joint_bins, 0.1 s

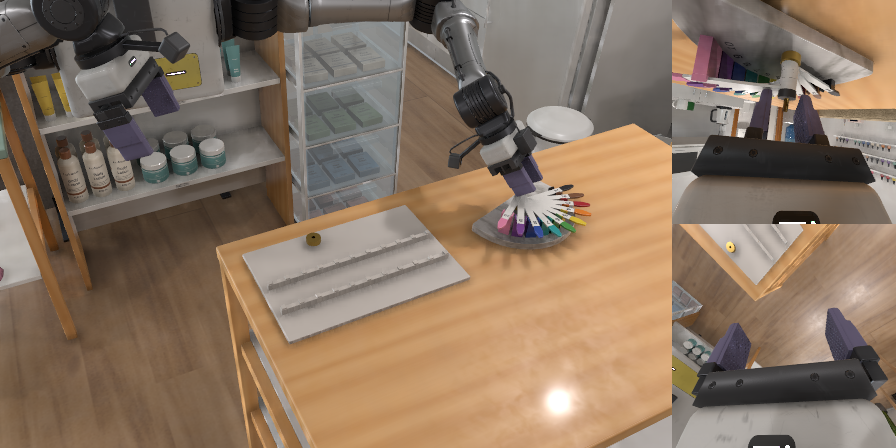R joints 102 23 -71 92 -80 93 11, 526 -26 336, 13 31 -94, 88 -47 -3, 94. L joints 77 84 -87 101 50 -61 -112, 512 607 77, 50 40 -77, -62 79 0, 30. Torso joints 624. Base. Camera 1290 -50 768, -72 27 -64, 35 94 0

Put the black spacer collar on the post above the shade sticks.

128 128 128 128 128 128 128 255 129 128 129 128 129 126 126 108 128 128 128 128
